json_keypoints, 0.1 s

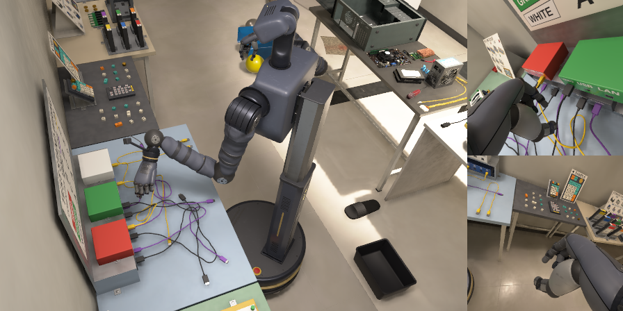R 367 -398 294, -9 18 -98, 90 43 0, 16, tips 15 25 125, 15 69 126, 7 43 74, -10 40 66, -22 39 60. L 359 470 167, 2 9 -100, 30 -95 -8, 16, tips 15 -25 125, 15 -69 126, 6 -43 74, -10 -41 66, -21 -39 59. Base. Camera -358 1142 1423, 30 -60 -74, -87 -49 5
{"right": {"points": [377.8, -418.7, 411.7, 351.1, -405.4, 294.1, 383.6, -389.8, 294.0], "thumb": [14.7, 24.9, 124.6], "index": [15.1, 68.8, 125.5], "middle": [6.6, 43.0, 73.6], "ring": [-9.8, 40.4, 65.8], "little": [-21.6, 39.4, 59.8]}, "left": {"points": [356.8, 459.5, 286.9, 364.3, 453.3, 166.0, 353.7, 487.6, 168.9], "thumb": [15.0, -25.1, 124.7], "index": [15.0, -69.0, 125.6], "middle": [6.4, -43.3, 73.7], "ring": [-9.9, -40.5, 65.8], "little": [-21.4, -39.4, 59.2]}, "base": [0.0, 0.0, 0.000]}

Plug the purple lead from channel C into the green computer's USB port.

{"right": {"points": [377.4, -418.8, 412.1, 351.0, -405.3, 294.5, 383.0, -390.0, 294.4], "thumb": [14.8, 25.4, 124.2], "index": [14.9, 69.0, 125.5], "middle": [6.6, 43.2, 73.8], "ring": [-9.9, 40.4, 65.7], "little": [-21.3, 39.2, 59.3]}, "left": {"points": [396.1, 414.2, 284.4, 403.2, 404.9, 163.7, 398.4, 440.6, 166.0], "thumb": [15.2, -25.1, 124.8], "index": [14.9, -69.2, 125.4], "middle": [6.3, -43.4, 74.1], "ring": [-9.9, -40.6, 66.0], "little": [-20.9, -39.6, 58.4]}}
